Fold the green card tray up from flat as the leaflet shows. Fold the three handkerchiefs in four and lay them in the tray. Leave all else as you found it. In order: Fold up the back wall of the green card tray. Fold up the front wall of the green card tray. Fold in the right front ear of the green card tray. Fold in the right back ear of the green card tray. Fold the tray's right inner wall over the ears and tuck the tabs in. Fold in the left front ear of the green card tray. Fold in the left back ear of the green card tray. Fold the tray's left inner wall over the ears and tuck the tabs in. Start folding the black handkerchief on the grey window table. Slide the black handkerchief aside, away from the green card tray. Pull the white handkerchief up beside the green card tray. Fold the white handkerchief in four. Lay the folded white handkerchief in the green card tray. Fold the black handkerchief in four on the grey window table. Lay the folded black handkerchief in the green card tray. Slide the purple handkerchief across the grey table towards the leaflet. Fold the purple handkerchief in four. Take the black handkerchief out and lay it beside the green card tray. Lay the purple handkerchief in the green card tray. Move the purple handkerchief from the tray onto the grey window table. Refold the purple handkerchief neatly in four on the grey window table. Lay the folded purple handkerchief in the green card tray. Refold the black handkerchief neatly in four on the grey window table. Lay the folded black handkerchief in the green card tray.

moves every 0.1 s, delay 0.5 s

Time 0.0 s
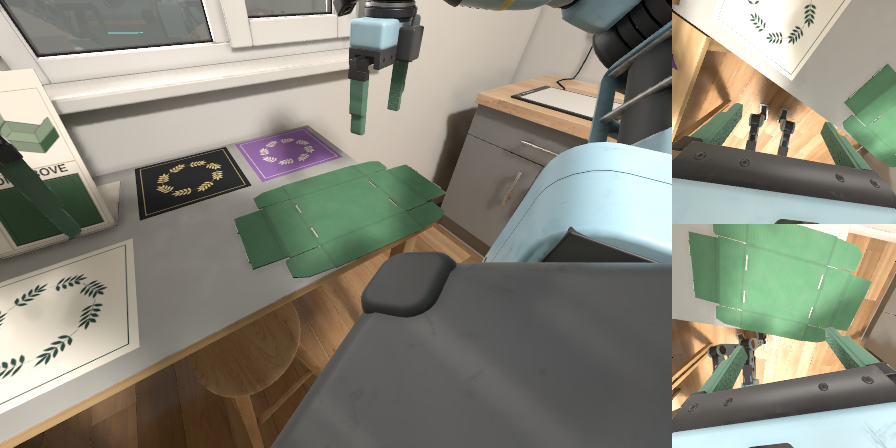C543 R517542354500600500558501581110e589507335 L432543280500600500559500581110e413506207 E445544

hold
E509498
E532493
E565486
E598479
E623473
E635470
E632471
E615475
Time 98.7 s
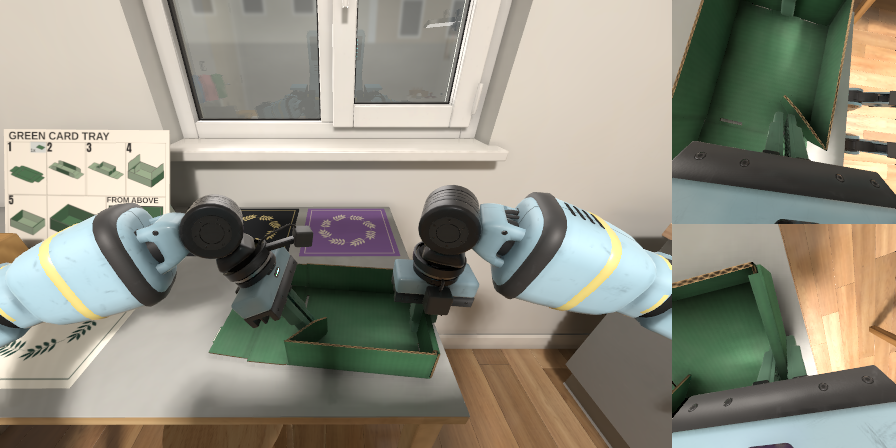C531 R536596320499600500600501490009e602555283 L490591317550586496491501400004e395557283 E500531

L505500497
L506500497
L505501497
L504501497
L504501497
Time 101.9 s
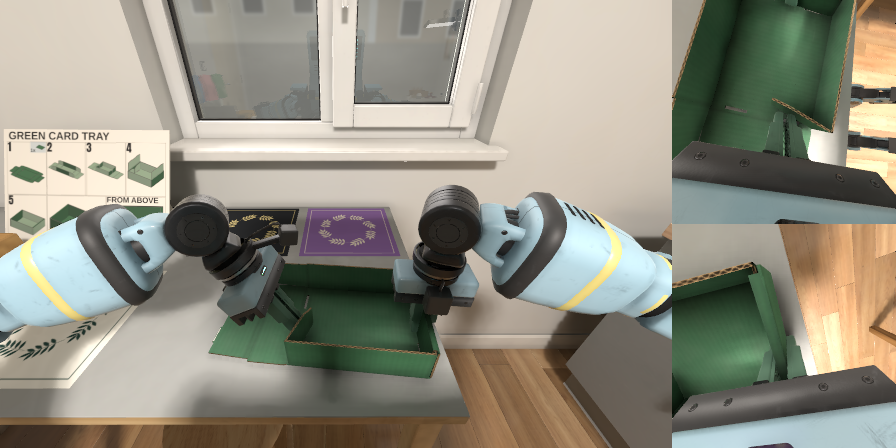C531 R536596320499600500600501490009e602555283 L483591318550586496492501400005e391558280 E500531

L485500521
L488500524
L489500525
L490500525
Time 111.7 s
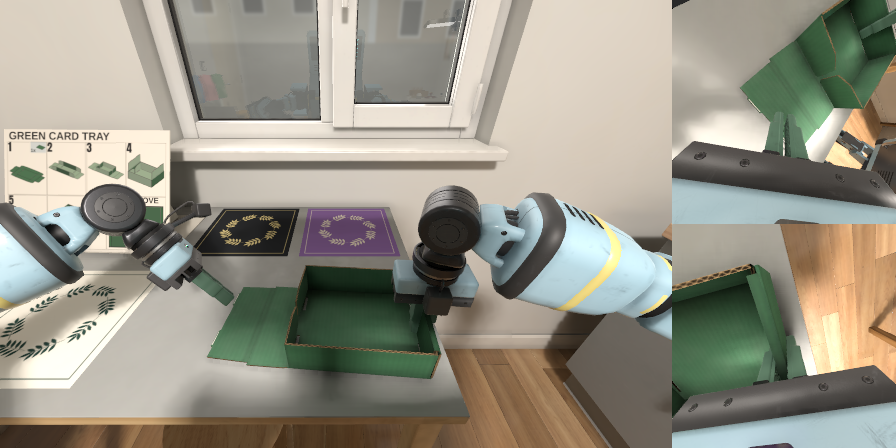C531 R536596320499600500600501491009e602555283 L453590330560579494548458423005e377557269 E500531

L494502500490488499500
L494502500490489499500
L494503500489489498500
L494503501489488498500
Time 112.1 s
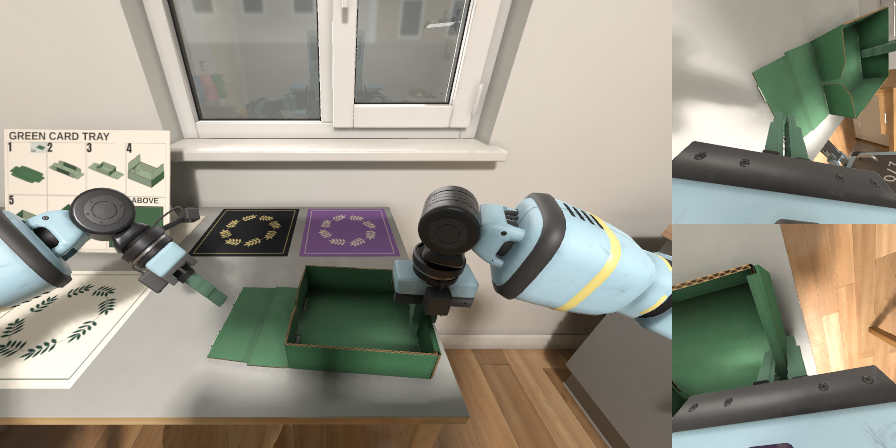C531 R536596320499600500600501491009e602555283 L450590329563577493558448437005e375557268 E500531

L494503501490488499500
L495503500490489499500
L495504500490489498500
L496506501493492499500
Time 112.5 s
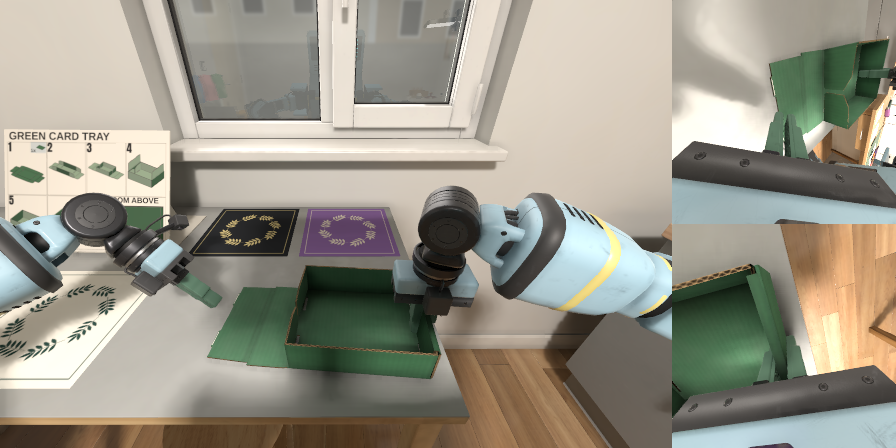C531 R536596320499600500600501491009e602555283 L447591329566575493567437460005e374557266 E500531

L498506501496496500500e498499497
L500504500e499498499
Le499499499
hold
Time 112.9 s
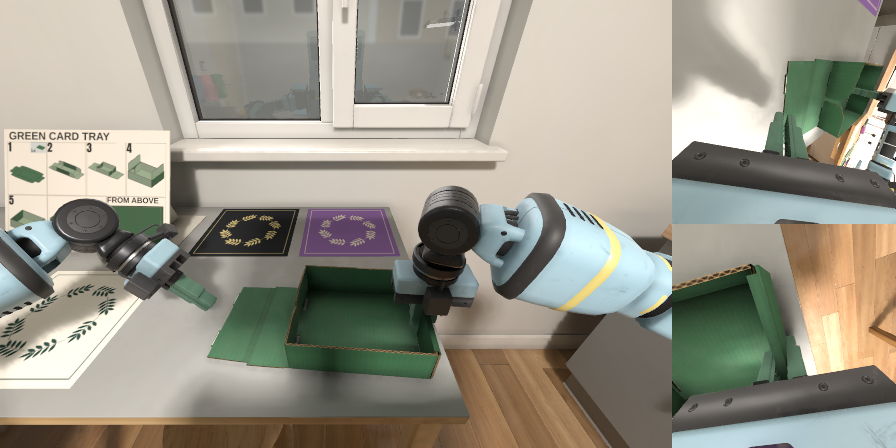C531 R536596320499600500600501491009e602555283 L445593329568573493570432480005e372558264 E500531

L500501501
R501505500500500500504
R500503500 L500501499500499500500
R500501500 L500500498
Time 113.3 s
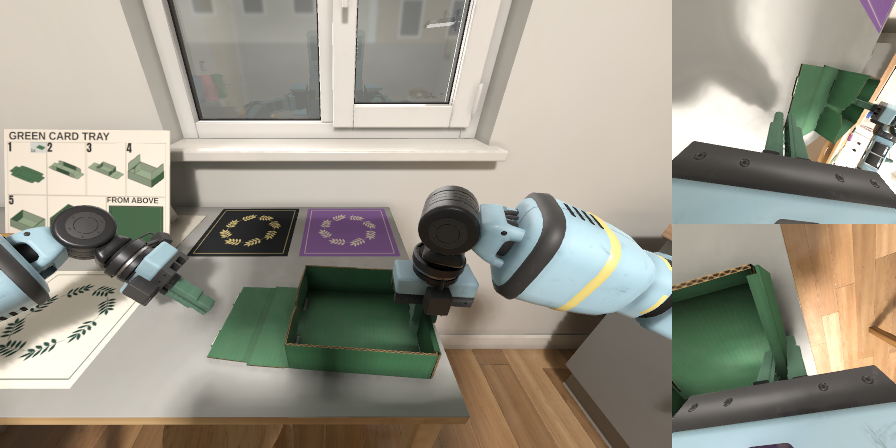C531 R536596320499600500600501491009e602555283 L443595329570571493571430494005e372558263 E500531

R500500500500500502500
R500500500500500503500
R500499500500500504500 L500500500
R500499500500500505500
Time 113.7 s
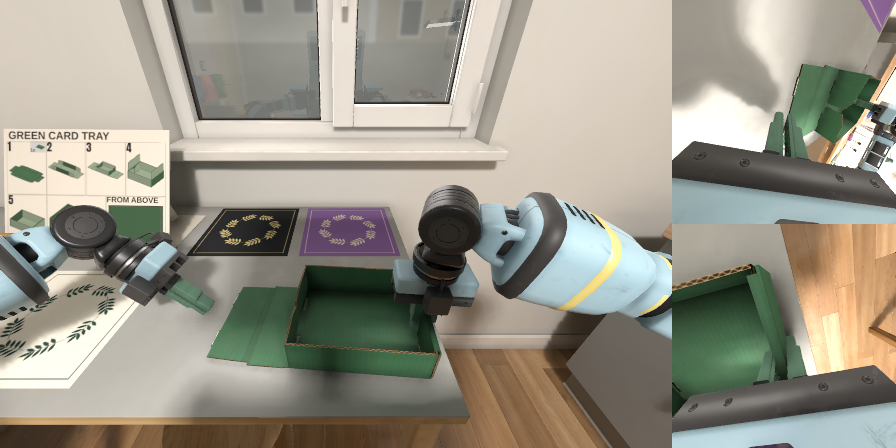C531 R536596320499600500600501491009e602555283 L443595329570571493571430493005e372558263 E500531

R500499501501500505500
R500499501501500505500
R500499500500500504500 L503501499
R500500500500500503500 L507501499
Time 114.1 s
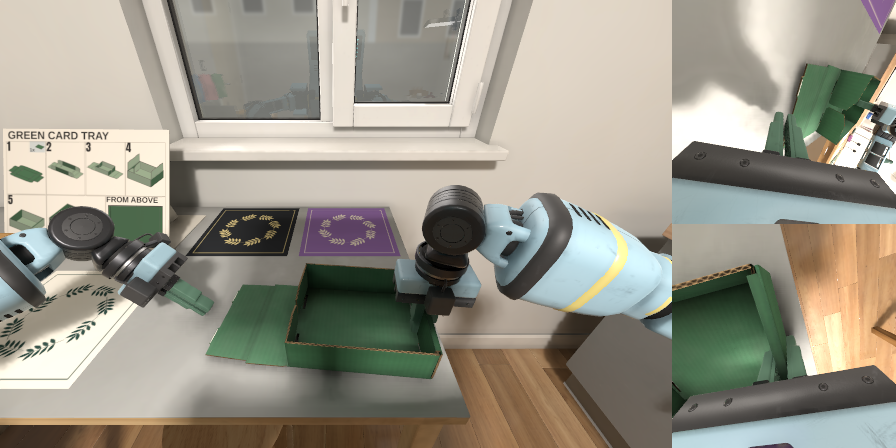C531 R536596320496600501600504491009e603555282 L443595328570571494571430494005e371558262 E500531

R500500500500500502500 L510501499
L512500499
L513500499
L513500499
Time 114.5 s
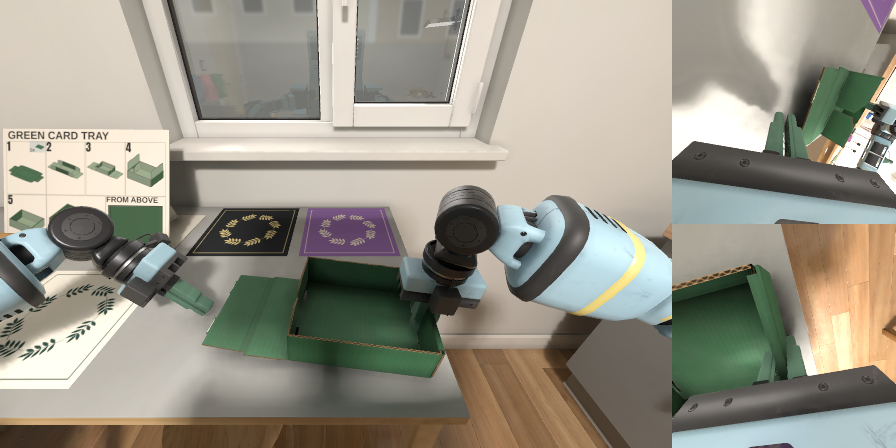C531 R536596320489599501599511491009e606556281 L443595328570571494571430494005e371558262 E500531

L511500499
L508500499
L504500500
hold
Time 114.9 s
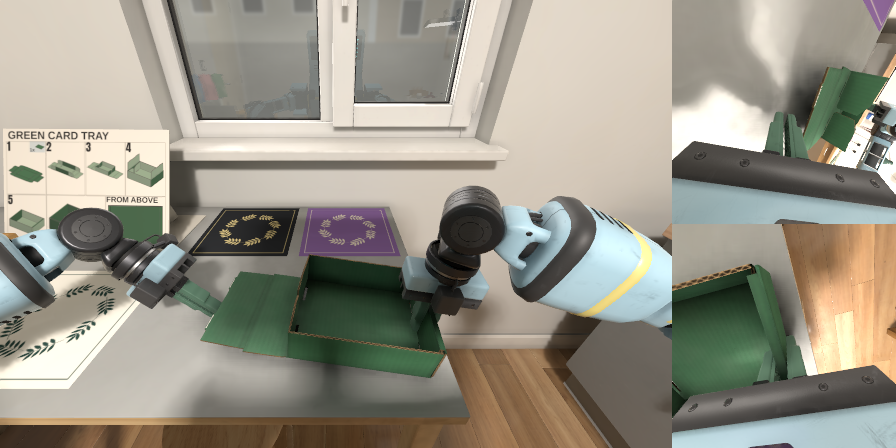C531 R536595320487599501599513491009e607557280 L448595328570571494571430494005e372558263 E500531

hold
hold
hold
hold
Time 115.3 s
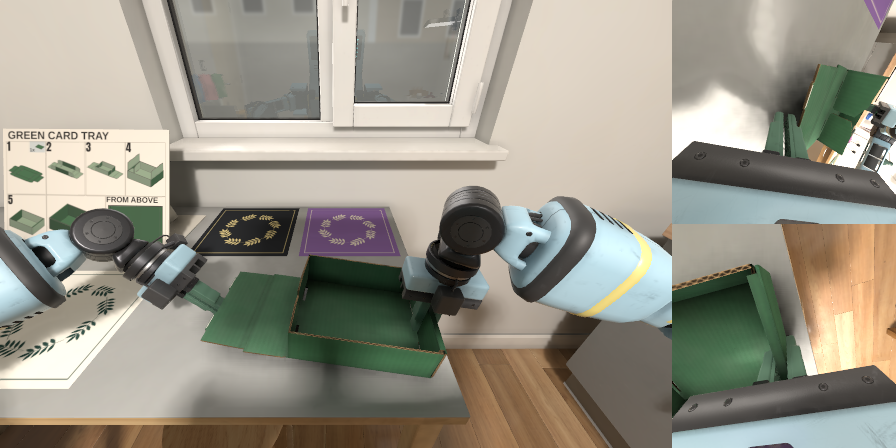C531 R536596320487599501599513491009e607557280 L452595327570571494571430494005e373559265 E500531

R500499499
L500500499
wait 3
R500500500500500499500 L502499500
R500500500500500498500 L504497500
R499501500500500496500 L506495500
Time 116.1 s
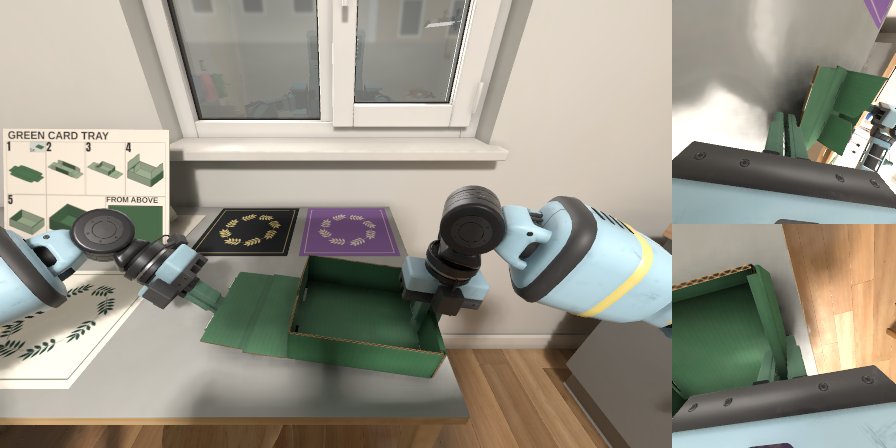C531 R536595320487599501599513491009e607557280 L452595327570571494571430494005e373559265 E500531

R499501500500500496500 L506493499500500500505
R499501500500500496500 L506492499
R499501500500500496500e494494504 L506492499500500499504
R499501500499500496500 L507491499
R499501500499500496500 L507490499500500500505
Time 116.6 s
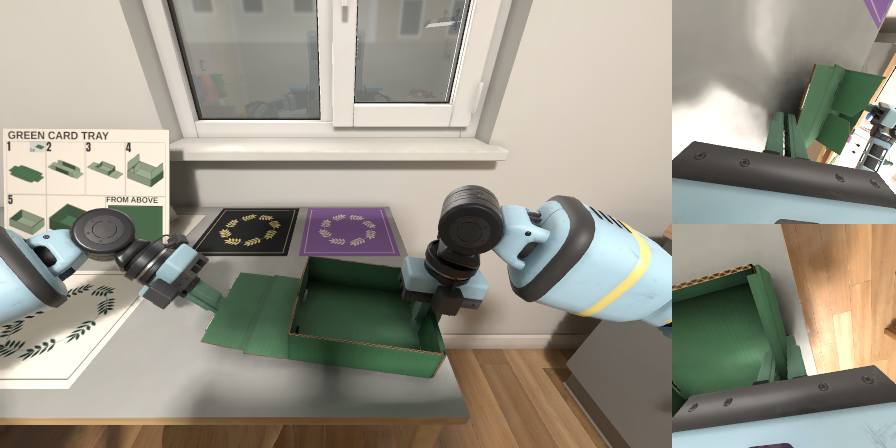C531 R536595320489599501599511491009e606556280 L453594327570571494571430494004e373559265 E500531

R499502500500500497500 L508489500e503491505
R499503500500500498500 L509489500500500500505e504492506
R500503500 L510489500
R500503500500500499500 L511490499500500500505
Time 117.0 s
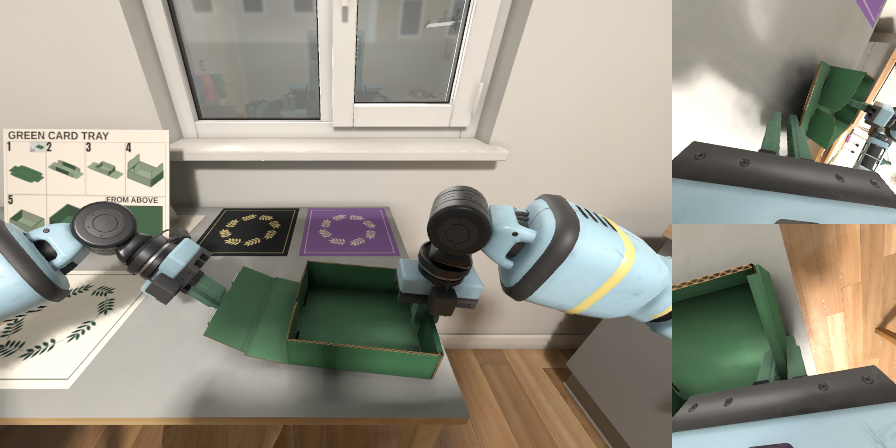C531 R536596320495600501599505491009e604555282 L455591327570571494571430494010e374558266 E500531

L513492499500500498500
L515494499500500496506
L514494499
L512493499499500499505
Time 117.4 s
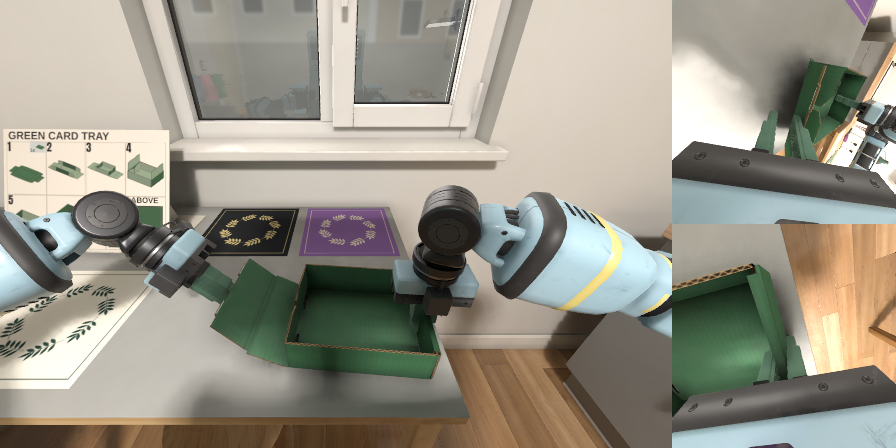C531 R535596320499600500600501491009e602554283 L458587327570571494571430494020e375555267 E500531

L512493499
L512494500500500500505
L513495500
L512496500500500500505
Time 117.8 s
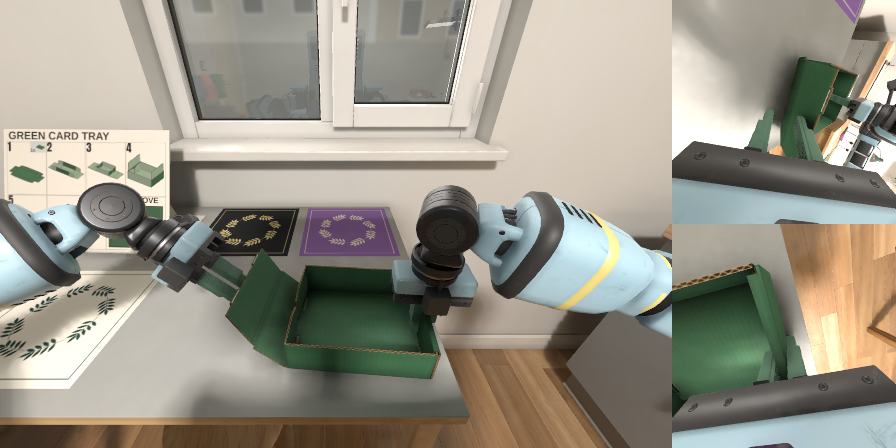C531 R535596320500600500600500491009e602554283 L463583327572570494569428494030e377555269 E500531

L512497499
L512497499500500500504
L512499499
L510500500
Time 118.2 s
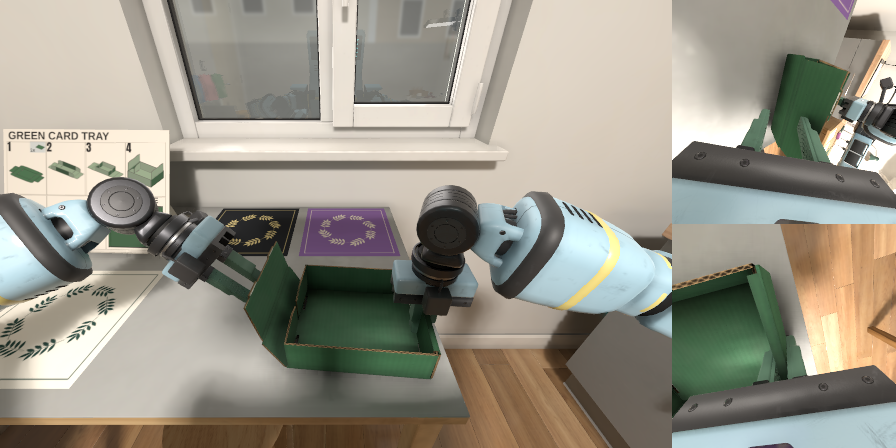C531 R535596320500600500600500491009e602554283 L469580326573568494568427495040e379554271 E500531

L507500500
L506500500e502496502
L504500500
hold
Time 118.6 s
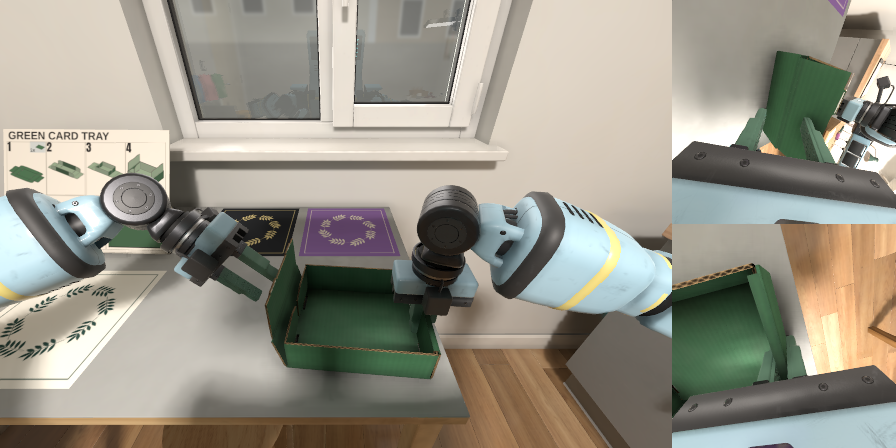C531 R535596320500600500600500491009e602554283 L474578325572569494568427495049e381553274 E500531

hold
L503500500500500498506
L507499500500500497512
L510500500500500496500
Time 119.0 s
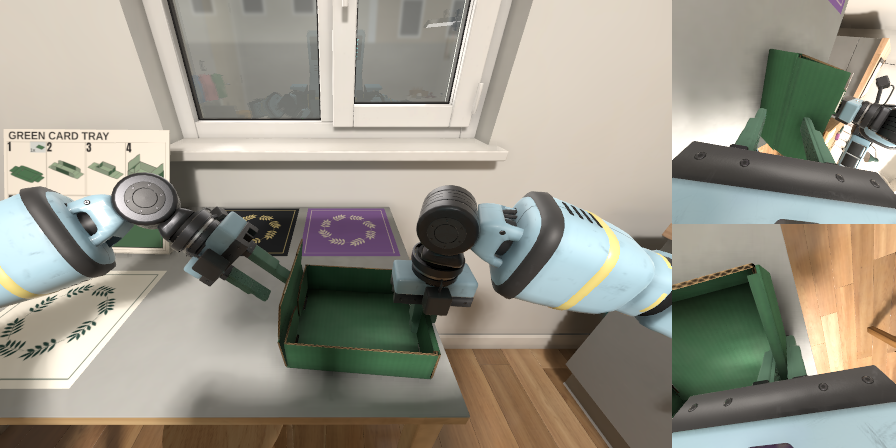C531 R535596320500600500600500491009e602554283 L478578325572569494568427495049e383553275 E500531

L512503499500500496503
L512506499499500496500
L513506499499500496500
L513506499500500497500
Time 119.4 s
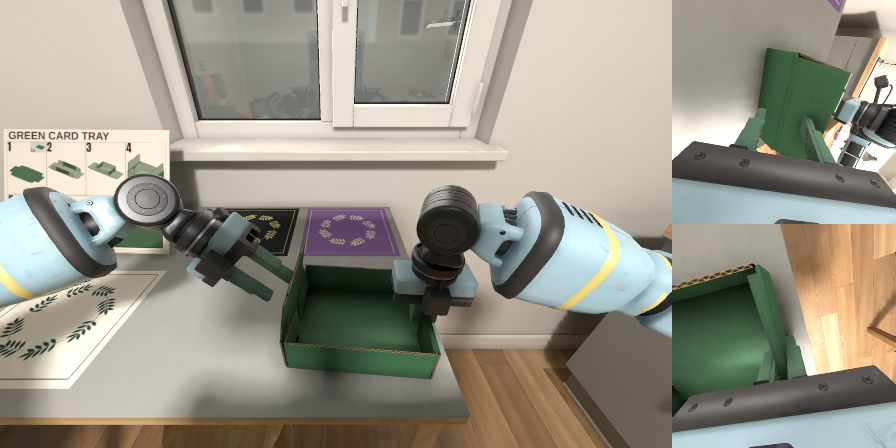C531 R535596320500600500600500491009e602554283 L479578325574567494567426494057e383553275 E500531

L512507499
L509508500500500504500
L506508500500500508497
L505507500501500510500
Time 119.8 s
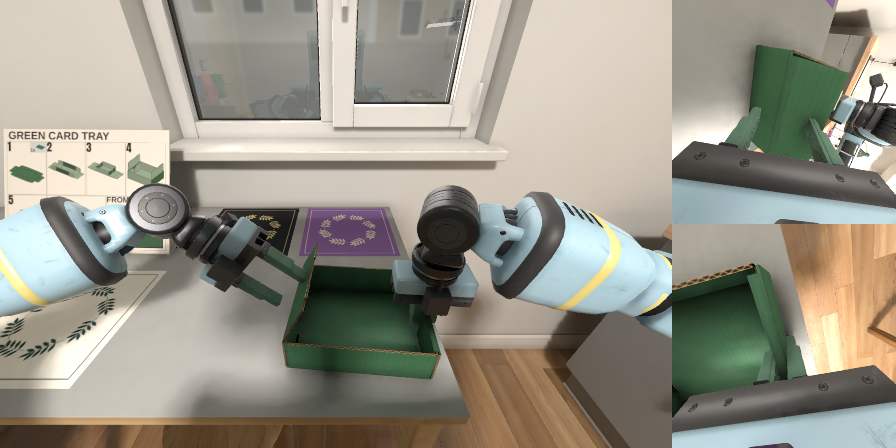C531 R535596320500600500600500491009e602554283 L483579325577563494563423495063e384555276 E500531

L503507500501500511500
L502505500500500511500
L501504500500500511496
L501504500501500511500e510484507
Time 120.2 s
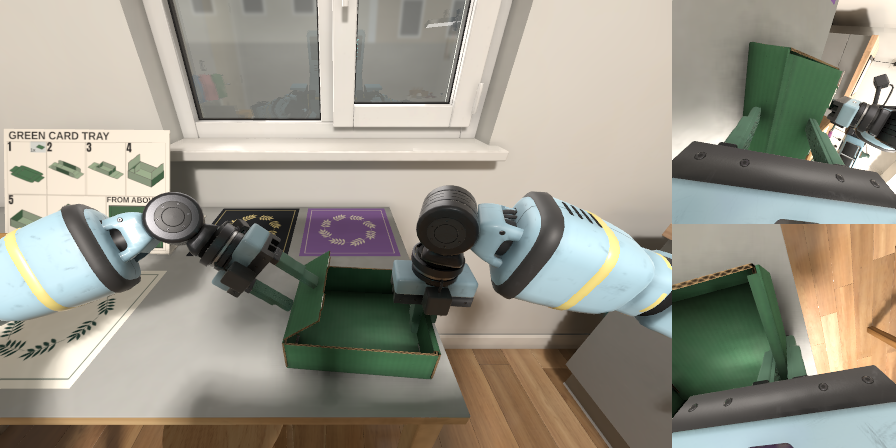C531 R536596320500600500600500491009e602554283 L487582324578563493563422495064e387557278 E500531

L501505500501500511500
L500504500500500509500
L500503500500500506500
hold
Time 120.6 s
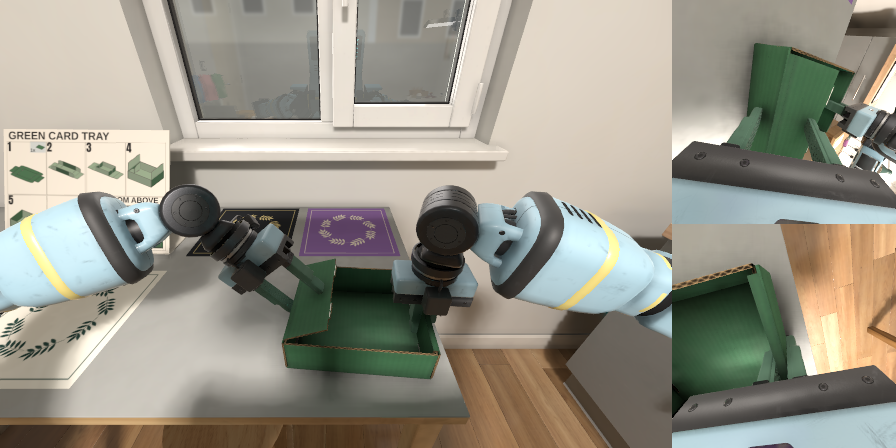C531 R535596320500600500600500491009e602554283 L489584324566575494575434494057e390553281 E500531

hold
L501501500500500501500
hold
hold
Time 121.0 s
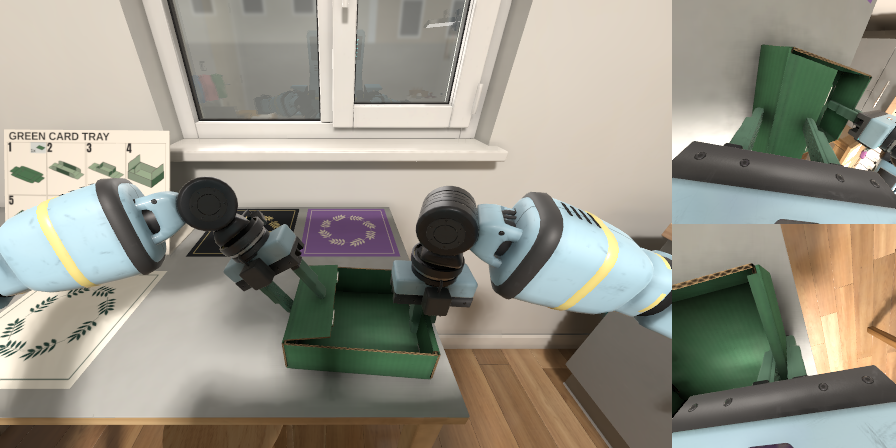C531 R535596320500600500600500491009e602554283 L489585324555583495583445493057e394547283 E500531

hold
L500502500500500501497
L500503500500500503497
L500504500500500505500
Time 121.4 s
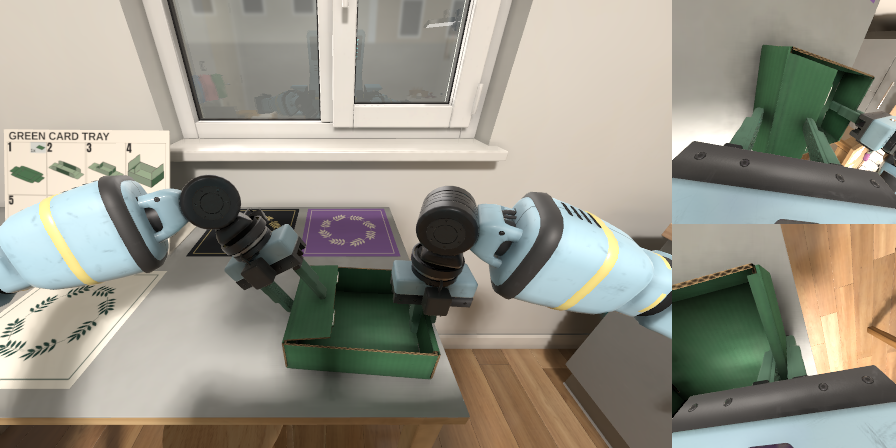C531 R535596320500600500600500491009e602554283 L489585324554584496584446493056e395546284 E500531

L501505500501501507500
L500505500501501509500
L500505501501500509500
L500506501500500509497
L500506501500500508500
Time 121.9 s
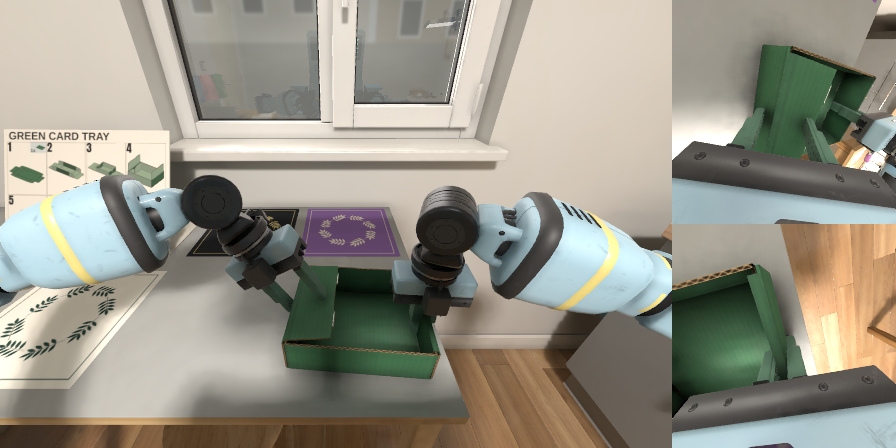C531 R535596320500600500600500491009e602554283 L489585324553585496585447493054e396546284 E500531

L500507501501500508500
L499507500501500508500
L500506500501500507495
L499507500500500507500
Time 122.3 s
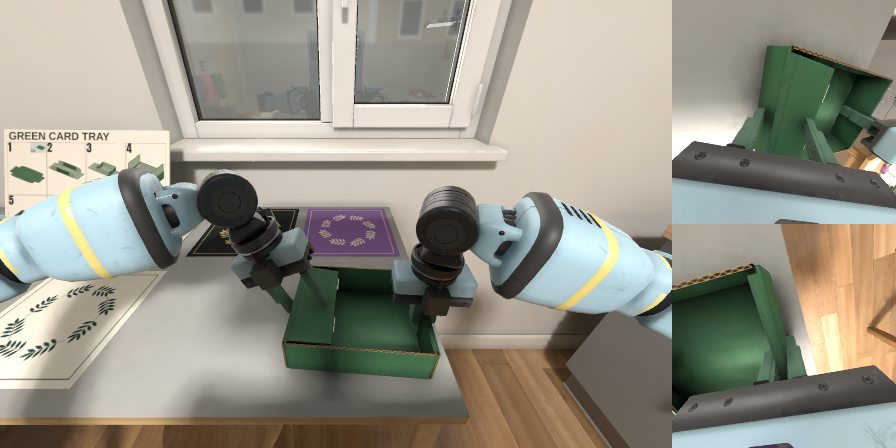C531 R535596320500600500600500491009e602554283 L489587324542591497590458492054e400543286 E500531

L499508500500500506495
L499509501500500506497
L499509500501500507495e509495503
L498508500501500507500e510493503
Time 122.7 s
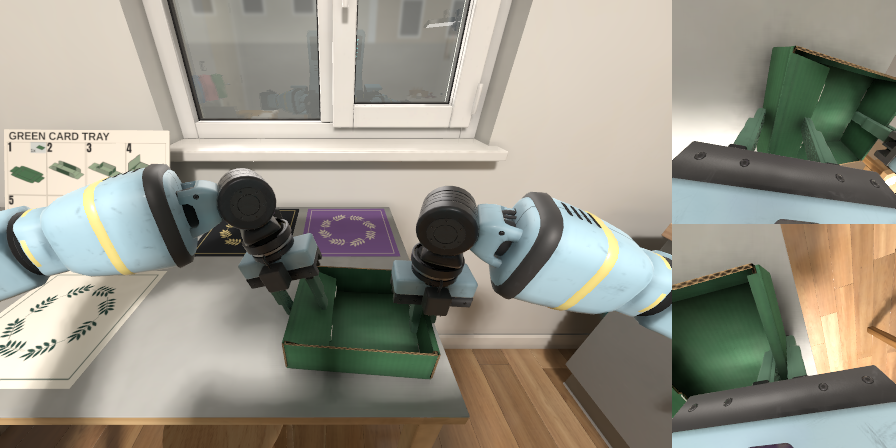C531 R535596320500600500600500491009e602554283 L489590324531595497595469492051e404541288 E500531

L497507500500500507490
L498508500500500508500
L499508500500500507496
L498506501501500506500
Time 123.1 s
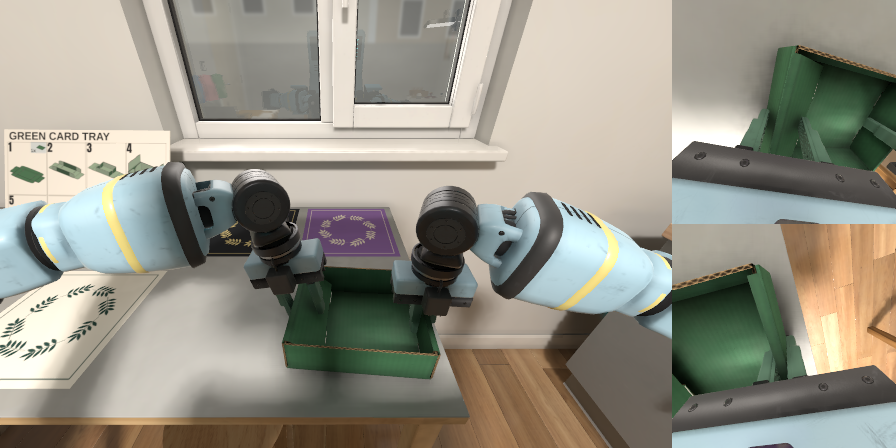C531 R535596320500600500600500491009e602554283 L488592324522598498597478491042e408540289 E500531

hold
L499502500500500501500
hold
hold
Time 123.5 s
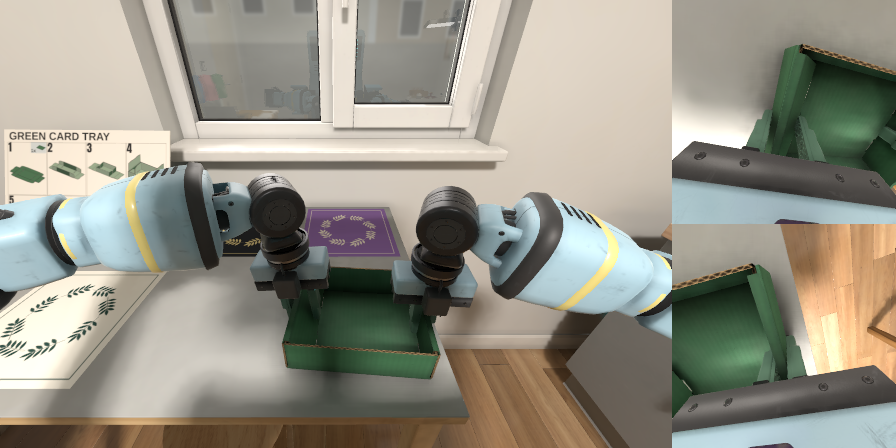C531 R535596320500600500600500491009e602554283 L487594324513599499599487491033e412537290 E500531

hold
L499501501500500502493
L498502501500500503487
L497502501500500503500
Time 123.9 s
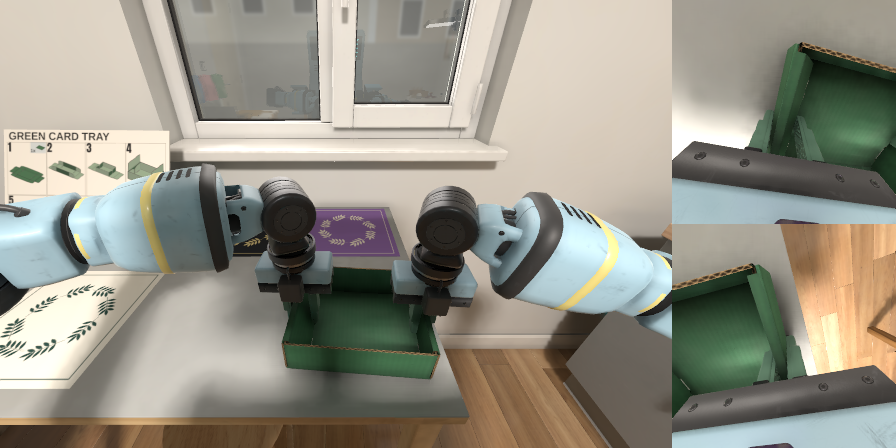C531 R535596320500600500600500491009e602554283 L487596324505600500599495491029e414537291 E500531

L498502500500500503490
L497502501500500502490
L497502501500500502490
L497503500500500502490
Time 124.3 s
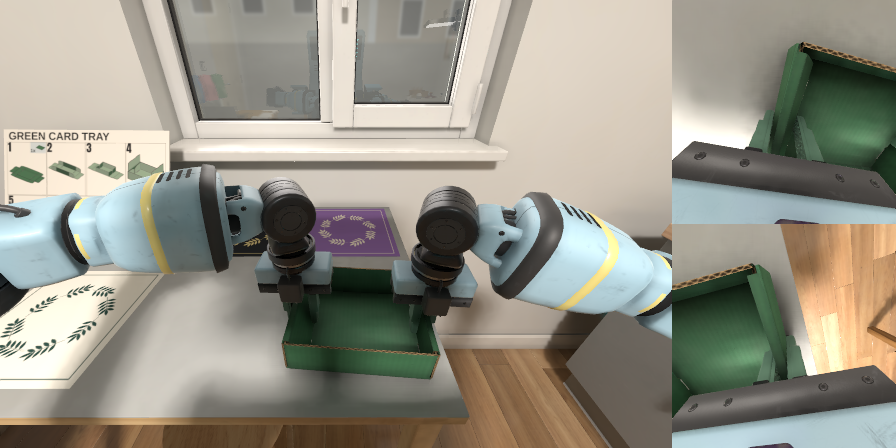C531 R535596320500600500600500491009e602554283 L487596324504600500600496491027e414537291 E500531

L496503500500500502490
L496503500500500502491
L497504501500500502492
L497504501
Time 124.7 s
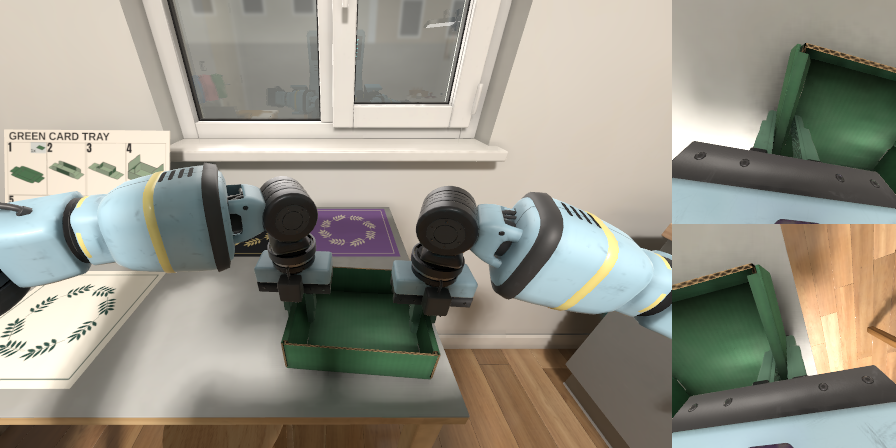C531 R535596320500600500600500491009e602554283 L486596325503600500600497491022e414536291 E500531

hold
hold
hold
hold
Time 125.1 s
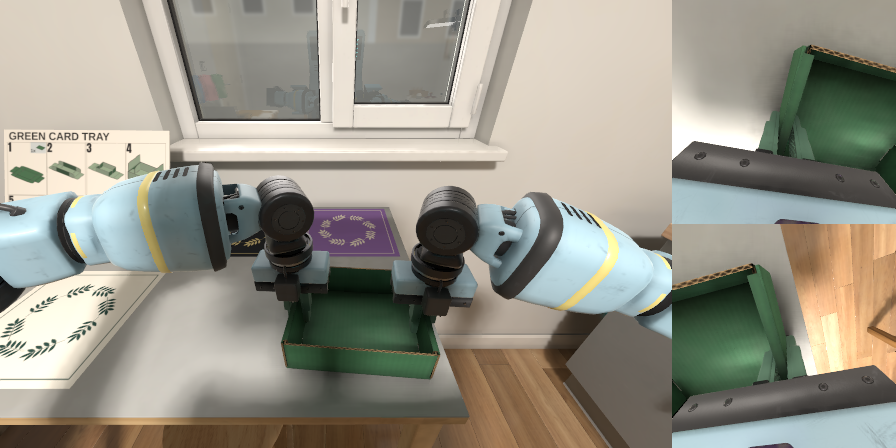C531 R535596320500600500600500491009e602554283 L485596325503600500600497491013e414536291 E500531

hold
L498503500500499501500
hold
L499503501500500501500
L499504501
L499505501
L499506501
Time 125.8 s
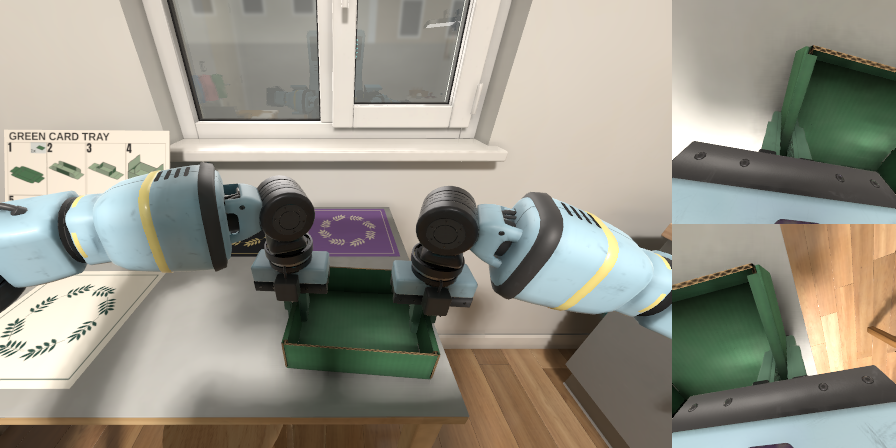C531 R535596320500600500600500491009e602554284 L484596325502600500600498491010e414536291 E500531

L499507501
L499508501
L499508501
L499509501
L499510501
L499511501
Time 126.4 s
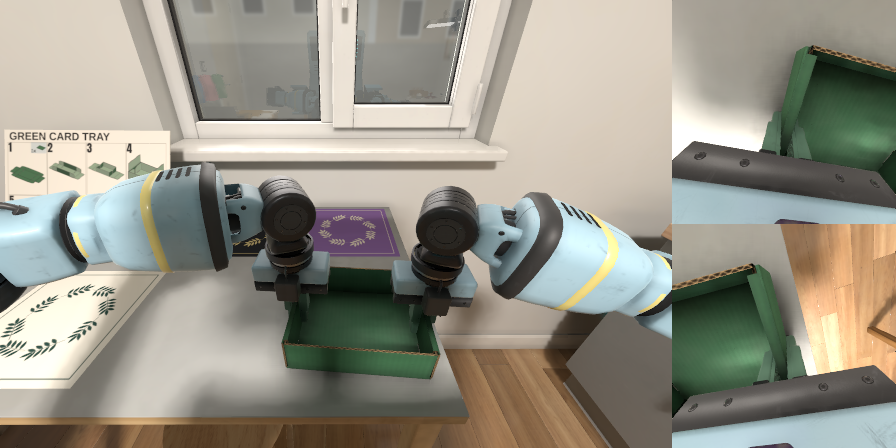C531 R535596320500600500600500491009e602554284 L484596325501600500600499491009e414536291 E500531

hold
L499511500
hold
hold
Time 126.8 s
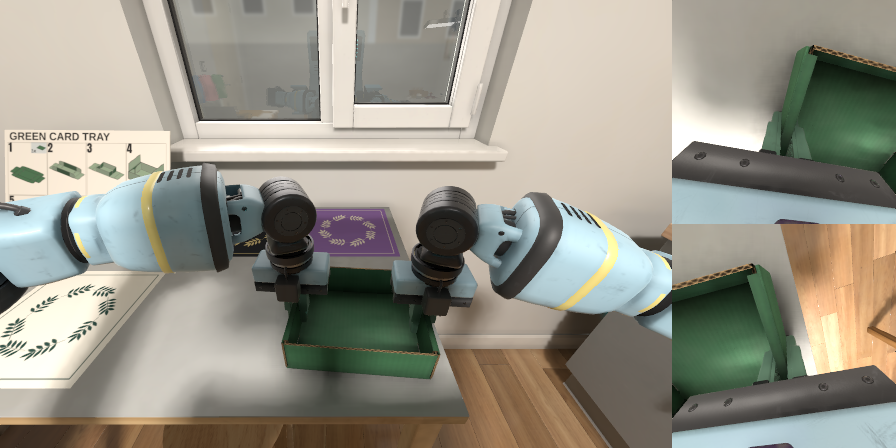C531 R535596320500600500600500491009e602554284 L484596325501600501600499491009e414536291 E500531

R500501500500500500510 L499506500499500501503
R501499500500500500521 L499500500499500501520
R501496500 L500495501
R501494499 L501493500
R500496499 L501496500
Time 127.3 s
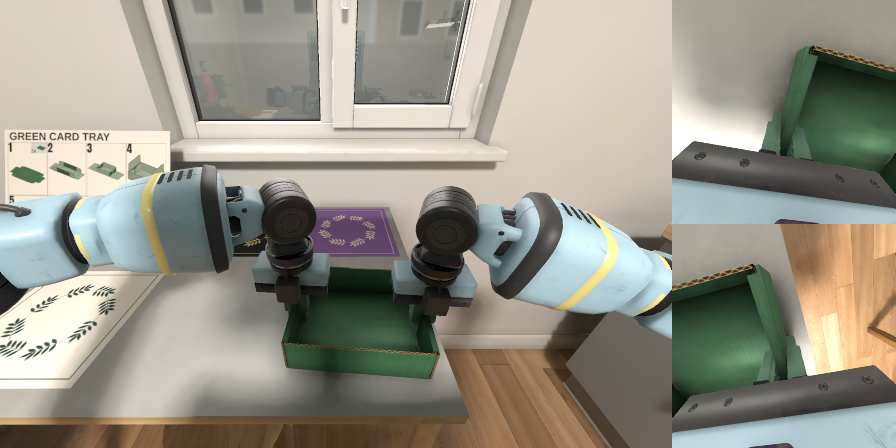C531 R535596320500600500600500491009e602554284 L484597325501600501600500491010e414536291 E500531

hold
L500500500
hold
hold
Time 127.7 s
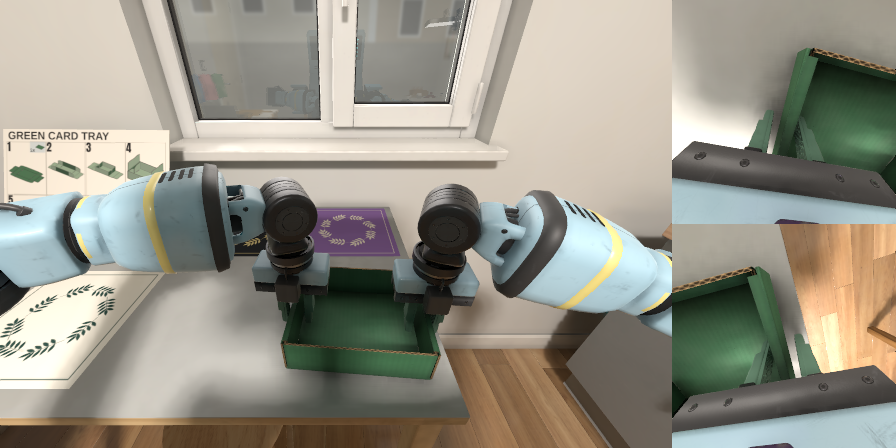C531 R536596320500600500600500491030e602554283 L484596325499600500600501491030e415536291 E500531

hold
R500493500 L500494500
R500484500 L500487500
R500473500e498483502 L500479500e501486498
R500467501e499473501 L500474500
R501467503500499500500e497471501 L500472500
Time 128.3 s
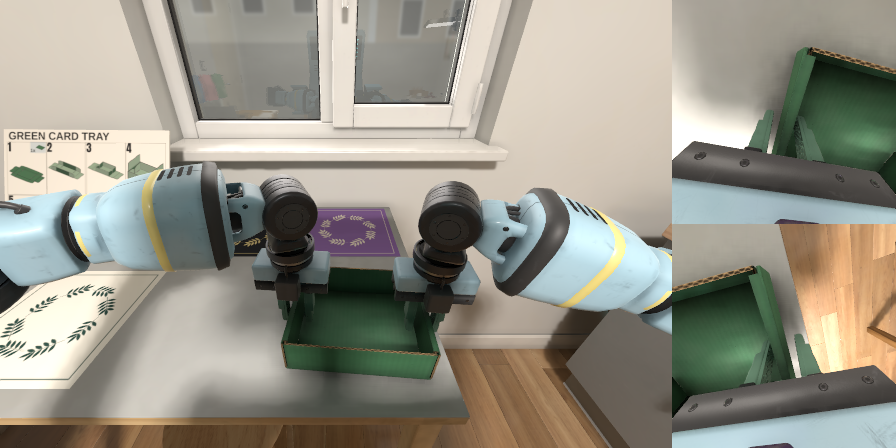C531 R536595320500600501600500491030e602553283 L484595325500600500600500491030e415536291 E500531

R501472505500497500497e499477499 L498474501
R502481510501492501500e498486500 L494478505501503499500
R503487515502488501500 L489483510502507499497
R503491517502486501500 L485487513502510499500
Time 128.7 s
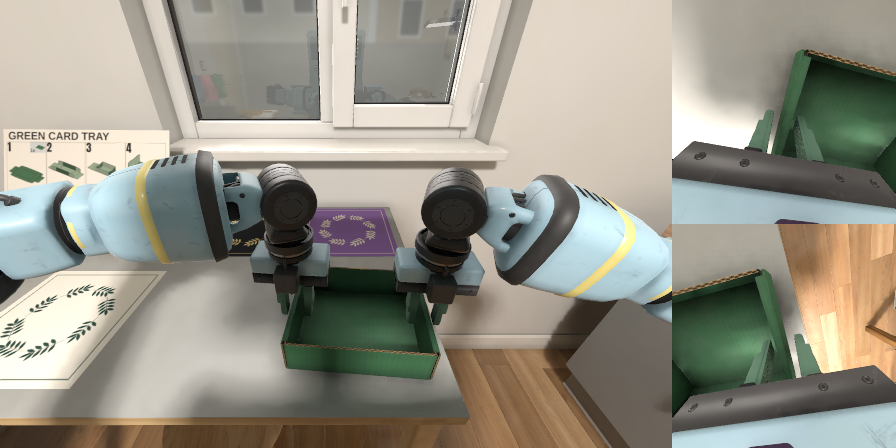C531 R536588320500600500600500491030e602549284 L484590325500600500600500491030e415533290 E500531

R503492518503486501500 L483488514503511498497
R504493518503486501495 L482490515503511498500
R504493518503486501496 L482491515503511499500
R504493517502486501500 L483491515502511499500
